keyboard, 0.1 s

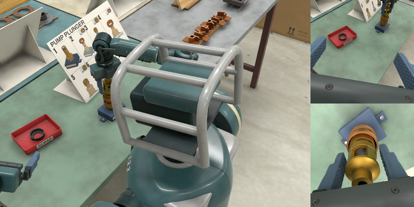R -198 889 1037, 0 100 -2, 85 1 53, 54. L -358 652 521, 0 40 91, 99 15 -7, 110. Base. Camera 1027, -1 69 73, 100 1 0

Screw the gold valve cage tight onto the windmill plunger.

R> f1 q12
